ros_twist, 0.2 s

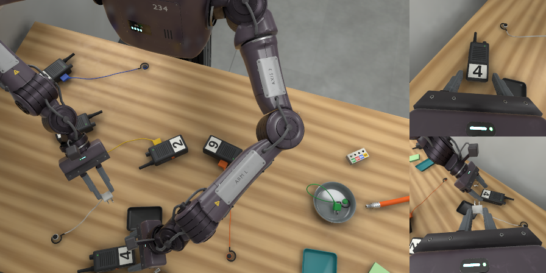R 540 -10 161, 49 56 -67, 75 -66 0, 24. L 654 86 41, 29 -57 -77, -89 -45 0, 69. Base. Camera 744 315 1127, -39 -11 -91, -27 96 0

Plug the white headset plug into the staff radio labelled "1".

right_twist: {linear: {x: -0.083, y: 0.053, z: 0.244}, angular: {x: -0.07, y: 0.04, z: 0.88}}
right_gripper: {position: 0.000}
left_twist: {linear: {x: -0.029, y: 0.055, z: 0.165}, angular: {x: 0.00, y: 0.00, z: 0.00}}
left_gripper: {position: 0.069}
cmd_vel: {linear: {x: 0.000, y: 0.000}, angular: {z: 0.00}}
